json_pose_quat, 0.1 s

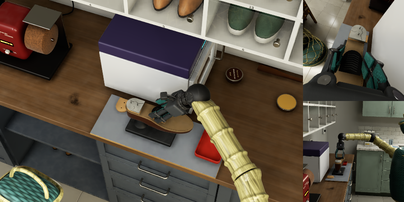R 711 -59 167, -6 63 -77, 99 10 0, 57. Camera -211 -583 1783, 48 29 -83, 49 -87 -2
{"arm": {"position": [0.711, -0.059, 0.167], "rotation": [0.250, -0.629, -0.700, -0.228], "gripper": 0.057}}

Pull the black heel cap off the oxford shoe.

{"arm": {"gripper": 0.071}}
